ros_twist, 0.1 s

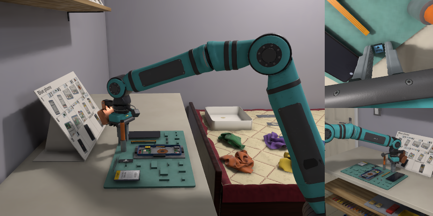R 790 -228 823, 0 0 -100, 43 90 0, 22. Base. Camera 538 821 1274, 8 -95 -29, -100 -8 -1

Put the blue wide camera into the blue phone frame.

twist: {linear: {x: 0.004, y: -0.001, z: -0.005}, angular: {x: 0.00, y: 0.00, z: 0.00}}
gripper: {position: 0.013}
cmd_vel: {linear: {x: 0.000, y: 0.000}, angular: {z: 0.00}}
